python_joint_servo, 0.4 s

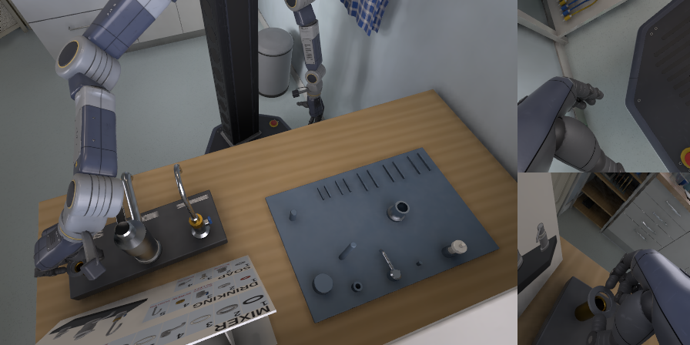R joints 75 65 -76 56 20 -81 87, 409 -696 887, 0 -8 -100, -22 -97 8, 21, tips 16 21 106, 17 71 108, 6 44 73, -10 41 65, -22 40 59. L joints -12 -19 14 37 23 -12 -24, 82 239 436, -49 0 -87, -87 0 49, 96, tips 15 12 123, 21 -106 124, 4 -106 125, -13 -107 122, -28 -104 102. Torso joints 605. Base. Camera 733 -467 1505, -42 28 -86, 57 82 0
right.servo_j([1.308, 1.132, -1.332, 0.986, 0.355, -1.421, 1.514])
right.gripper.move(0.021)
right.move_thumb(0.016, 0.021, 0.106)
right.move_index(0.017, 0.071, 0.108)
right.move_middle(0.006, 0.044, 0.073)
right.move_ring(-0.010, 0.041, 0.065)
right.move_little(-0.022, 0.040, 0.059)
left.servo_j([-0.204, -0.328, 0.252, 0.654, 0.407, -0.214, -0.423])
left.gripper.move(0.096)
left.move_thumb(0.015, 0.012, 0.123)
left.move_index(0.021, -0.106, 0.124)
left.move_middle(0.004, -0.106, 0.125)
left.move_ring(-0.013, -0.107, 0.122)
left.move_little(-0.028, -0.104, 0.102)
torso.move(0.605)
base.move(0.000, 0.000, 0.000)

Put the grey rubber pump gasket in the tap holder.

right.servo_j([1.313, 1.128, -1.334, 0.996, 0.352, -1.425, 1.516])
right.gripper.move(0.020)
right.move_thumb(0.016, 0.022, 0.106)
right.move_index(0.017, 0.070, 0.107)
right.move_little(-0.021, 0.040, 0.059)
